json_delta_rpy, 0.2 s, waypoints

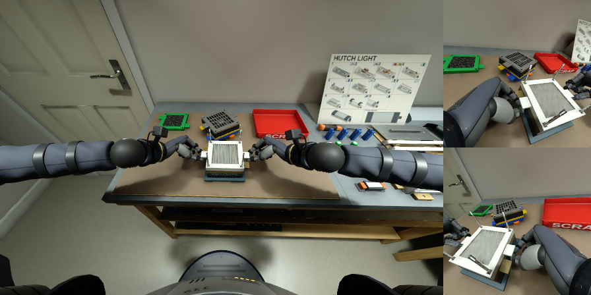R 448 -98 63, -1 72 -69, 100 -2 -3, 0, tips 15 38 124, 16 56 125, 7 44 74, -10 40 66, -21 39 60. L 453 73 62, -5 -72 -69, -100 3 5, 0, tips 15 -37 124, 16 -54 125, 6 -44 75, -10 -41 66, -21 -39 59. Base. Head 0 48. Camera 129 0 467, 67 0 -74, 0 -100 0

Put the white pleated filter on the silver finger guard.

{"right": {"position": {"x": 0.2, "y": 1.5, "z": 2.5}, "thumb": {"thumb_x": 0.3, "thumb_y": -0.4, "thumb_z": 0.1}, "index": {"index_x": -0.2, "index_y": -0.5, "index_z": 0.4}, "middle": {"middle_x": 0.0, "middle_y": 0.0, "middle_z": 0.1}, "little": {"little_x": 0.1, "little_y": 0.0, "little_z": 0.1}}, "left": {"position": {"x": 0.2, "y": -1.4, "z": 2.3}, "rotation": {"roll": 0.0, "pitch": 0.0, "yaw": -0.1}, "grip": 0.01, "thumb": {"thumb_x": 0.2, "thumb_y": 0.0, "thumb_z": 0.0}, "index": {"index_x": -0.5, "index_y": -3.3, "index_z": 0.9}, "middle": {"middle_x": -0.1, "middle_y": 0.3, "middle_z": -0.3}, "ring": {"ring_x": 0.0, "ring_y": -0.2, "ring_z": 0.0}, "little": {"little_x": 0.1, "little_y": 0.0, "little_z": 0.0}}, "head": {"pan": -0.1, "tilt": 0.0}}
